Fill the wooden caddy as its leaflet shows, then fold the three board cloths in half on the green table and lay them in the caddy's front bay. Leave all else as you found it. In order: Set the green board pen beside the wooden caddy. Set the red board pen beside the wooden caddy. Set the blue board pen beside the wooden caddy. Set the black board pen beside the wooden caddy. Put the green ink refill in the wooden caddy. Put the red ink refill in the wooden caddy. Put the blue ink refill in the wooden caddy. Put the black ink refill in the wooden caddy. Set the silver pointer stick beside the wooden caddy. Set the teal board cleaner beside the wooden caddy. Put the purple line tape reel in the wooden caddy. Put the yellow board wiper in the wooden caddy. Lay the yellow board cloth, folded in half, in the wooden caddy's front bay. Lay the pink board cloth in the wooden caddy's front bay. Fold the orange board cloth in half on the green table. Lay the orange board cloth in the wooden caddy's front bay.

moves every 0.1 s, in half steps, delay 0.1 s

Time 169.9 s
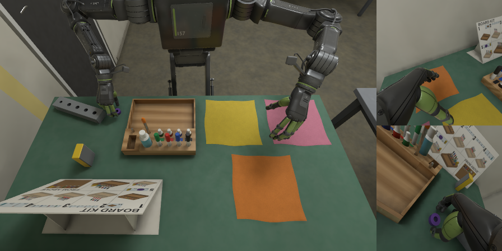C559 R407683386500600497500497400046t515517624i524578625m507577625r490540566l479539560e370610474 L569639339454589504509500600096t515512623i521394624m504394625r487393622l472396602e629607428

R502510501e497492488
R500504503e497488490
R499502502e499494494
R500500500
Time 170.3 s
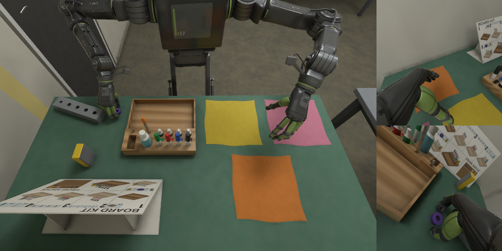C559 R407685387500600497500497400046t515516624i524578625m507577625r490540566l479539560e369608472 L569639339454589504509500600096t515512623i521394624m504394625r487393622l472396602e629607428

hold
hold
Rt500505500i500495500m500496500
hold
Ri500495500m500496500
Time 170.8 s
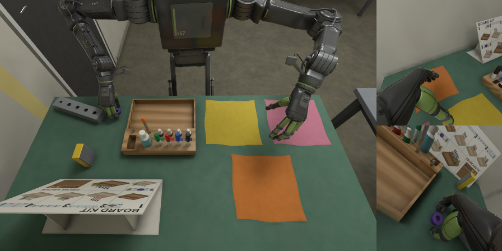C559 R407685386500600497500497400044t515517624i524577625m507576625r490540566l479539560e369608472 L569639339454589504509500600096t515512623i521394624m504394625r487393622l472396602e629607428

Rt500504500i500495500m500496500
Ri500495500m500496500
Rt500503500i500495500m500496500
Rt500503500i500495500m500496500
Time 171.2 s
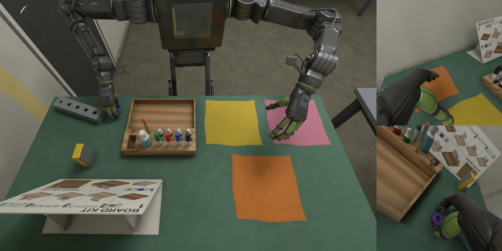C559 R407685386500600497500497400031t515523624i524569625m507570625r490540566l479539560e369608472 L569639339454589504509500600096t515512623i521394624m504394625r487393622l472396602e629607428

Rt500501500i500495500m500496500
Rt499500500i500499500m499500500
Rt500506499i499498499m500499499r500500499l500500499
Rt501513498i499496499m500497499r500500497l501500497
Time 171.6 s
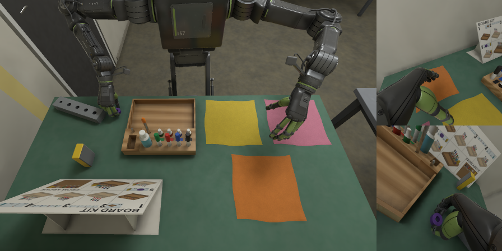C559 R407685386500600497500497400030t515522624i524566626m506568625r490540566l479539560e369608472 L569639339454589504509500600096t515512623i521394624m504394625r487393622l472396602e629607428

Rt502516496i499493498m500494498
Rt502514497r500500497l501501497
Rt501514497i499491498m500492498r500500497l501500497
Rr500500497l500500498
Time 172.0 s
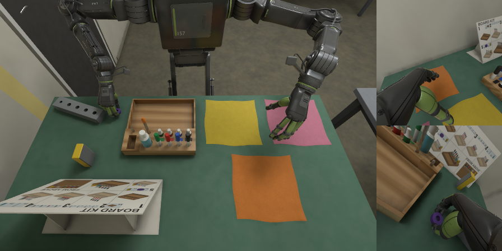C559 R407685387500600497500497400027t515526624i524567626m506568625r490540563l479540556e369608472 L569639339454589504509500600096t515512623i521394624m504394625r487393622l472396602e629607428

Rr500500497l500500498
Rr500500497l500500498
R500496500
R500492500t501515496r500501498l500501498
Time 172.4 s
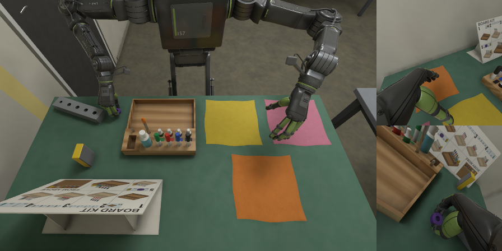C559 R407685386500600497500497400027t515525624i524566626m507567625r490540559l479539553e369608472 L569639339454589504509500600096t515512623i521394624m504394625r487393622l472396602e629607428

R500482503e500486500
R500472503
R502462501r499501499l500501499
R502454501
